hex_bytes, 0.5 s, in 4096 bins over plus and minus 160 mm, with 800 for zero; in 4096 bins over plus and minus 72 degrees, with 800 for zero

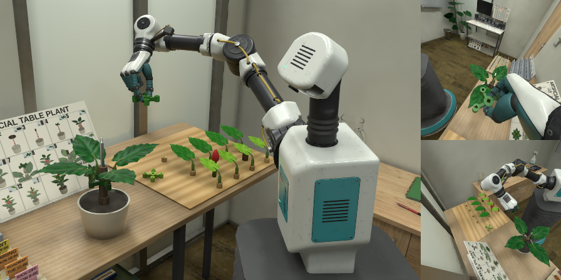R -172 443 1317, 30 92 -23, -60 0 -80, 10, tips 14 28 124, 15 62 126, 7 45 62, -10 43 56, -22 42 51. Base. Camera 823, 2 40 92, 100 -6 0

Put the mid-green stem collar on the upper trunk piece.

7E7A618697E77F785EFFF80875D8497E989C84E800800800800800800800800800800800800
